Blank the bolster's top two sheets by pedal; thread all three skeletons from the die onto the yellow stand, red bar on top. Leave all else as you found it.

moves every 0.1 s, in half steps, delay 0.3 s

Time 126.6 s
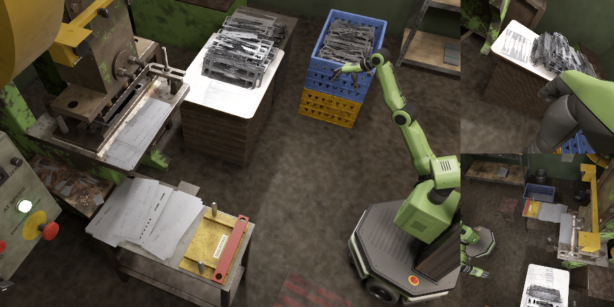C553 R644798583500600500418500558096t515488623i521606624m504606625r487607622e702798531

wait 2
R500496500
R500490500e500490500
R500480500e500480500
R500470500e500470500
R500462500e500462500
R500452500e502456498
R498446500e503450496
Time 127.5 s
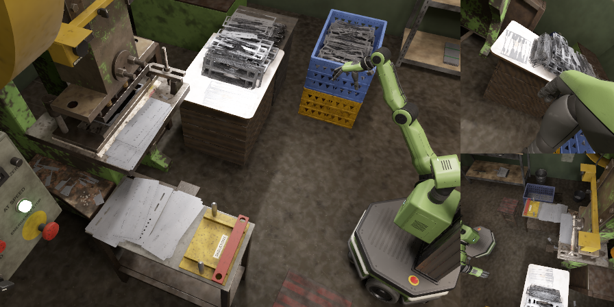C553 R644795583500600500418500558096t515488623i521606624m504606625r487607622e702794531

R498446500e503450496
R498450502e502454498
R500450502e502456500
R500452502e500456500
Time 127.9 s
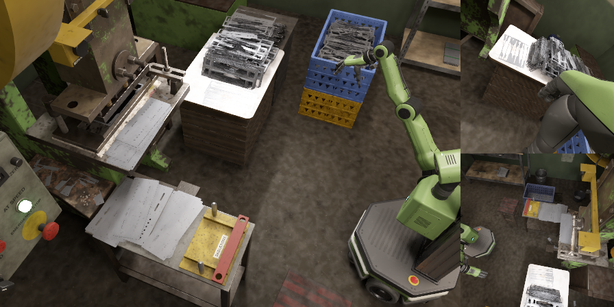C553 R644786583499600500418499558096t515488623i521606624m504606625r487607622e702786531

R498454502e500456500
R498456502e500456500
R498454502e500456500
R498452502e500454500
